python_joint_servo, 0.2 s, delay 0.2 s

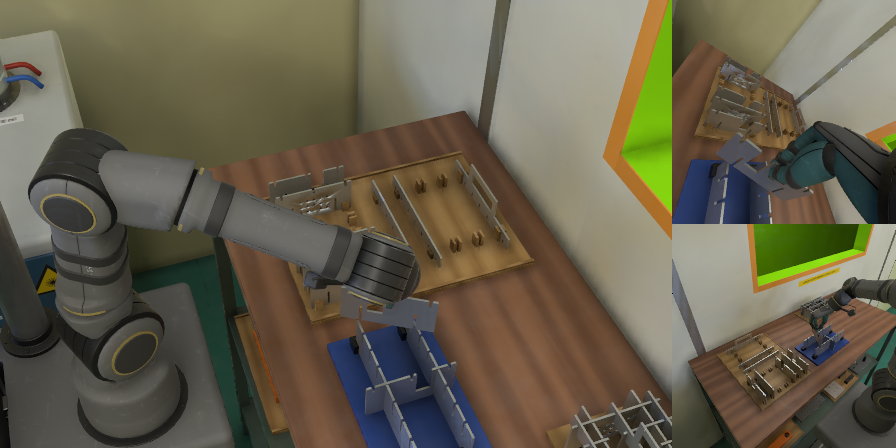R joints -25 -3 -53 113 40 66 -95, 407 -64 150, 2 3 -100, 63 77 4, 0, tips 13 32 105, 18 42 105, 3 46 105. Torso joints 492. Base. Camera 116 -702 1015, 22 65 -72, 95 -32 0
arm.servo_j([-0.433, -0.047, -0.922, 1.971, 0.703, 1.160, -1.654])
arm.gripper.move(0.000)
arm.move_thumb(0.013, 0.032, 0.105)
arm.move_index(0.018, 0.042, 0.105)
arm.move_middle(0.003, 0.046, 0.105)
torso.move(0.492)
base.move(0.000, 0.000, 0.000)

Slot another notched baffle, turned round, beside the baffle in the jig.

arm.servo_j([-0.191, 0.390, -0.944, 1.662, 0.897, 1.676, -2.231])
arm.move_thumb(0.016, 0.044, 0.101)
arm.move_index(0.017, 0.038, 0.103)
arm.move_middle(0.004, 0.043, 0.104)
